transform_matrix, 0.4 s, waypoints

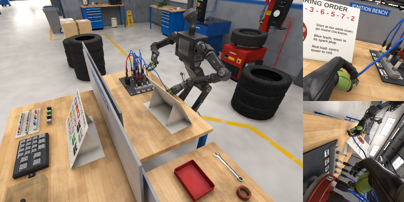R 456 -73 991, 91 13 -40, -15 99 -2, 18, tips 15 30 124, 24 63 125, 7 63 125, -10 40 66, -21 39 59. L 385 202 864, 36 -66 -66, -91 -39 -10, 8, tips 15 -35 124, 23 -57 125, 6 -60 126, -10 -40 63, -21 -39 57. Base. Camera 1115 1296 1708, -37 -72 -59, -89 46 0
right matrix: -0.388 -0.149 0.910 0.456 -0.078 0.989 0.128 -0.073 -0.918 -0.022 -0.395 0.991; gripper: 0.018; thumb: 0.015 0.030 0.124; index: 0.024 0.063 0.125; middle: 0.007 0.063 0.125; ring: -0.010 0.040 0.066; little: -0.021 0.039 0.059
left matrix: 0.195 -0.914 0.357 0.385 -0.638 -0.395 -0.662 0.202 0.745 -0.098 -0.660 0.864; gripper: 0.008; thumb: 0.015 -0.035 0.124; index: 0.023 -0.057 0.125; middle: 0.006 -0.060 0.126; ring: -0.010 -0.040 0.063; little: -0.021 -0.039 0.057
base: 0.000 0.000 0.000

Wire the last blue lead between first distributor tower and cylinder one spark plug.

right matrix: -0.388 -0.149 0.910 0.456 -0.079 0.989 0.128 -0.073 -0.918 -0.022 -0.395 0.991; thumb: 0.015 0.030 0.125; middle: 0.007 0.064 0.125; little: -0.021 0.039 0.060
left matrix: 0.205 -0.915 0.348 0.386 -0.627 -0.396 -0.671 0.201 0.751 -0.081 -0.655 0.868; gripper: 0.000; thumb: 0.017 -0.054 0.118; index: 0.022 -0.048 0.122; middle: 0.005 -0.049 0.121; ring: -0.010 -0.040 0.059; little: -0.021 -0.040 0.053
